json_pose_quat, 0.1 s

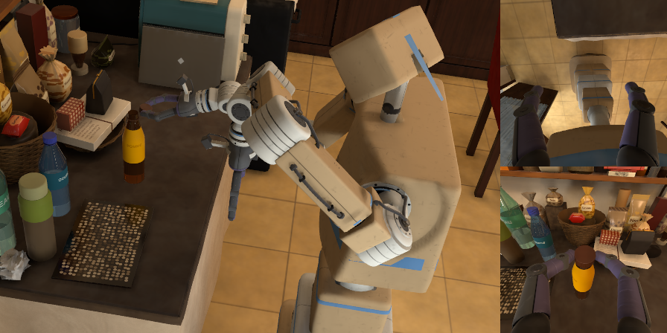R 613 -283 254, 95 2 -32, 2 -100 0, 26, tips 0 -20 146, 0 23 147. L 318 71 314, 0 0 -100, 0 -100 0, 126, tips 0 75 146, 0 -74 147. Camera 225 1212 1292, 5 -78 -62, -99 -13 9
{"right": {"position": [0.613, -0.283, 0.254], "rotation": [0.005, -0.811, -0.006, -0.585], "gripper": 0.026, "thumb": [0.000, -0.020, 0.146], "index": [0.000, 0.023, 0.147]}, "left": {"position": [0.318, 0.071, 0.314], "rotation": [0.001, -1.000, 0.000, 0.000], "gripper": 0.126, "thumb": [0.000, 0.075, 0.146], "index": [0.000, -0.074, 0.147]}}

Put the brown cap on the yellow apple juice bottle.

{"right": {"position": [0.631, -0.284, 0.247], "rotation": [0.005, -0.767, -0.006, -0.641], "gripper": 0.011, "thumb": [0.000, 0.004, 0.135], "index": [0.000, -0.014, 0.129]}, "left": {"position": [0.318, 0.071, 0.313], "rotation": [0.001, -1.000, 0.000, 0.001]}}
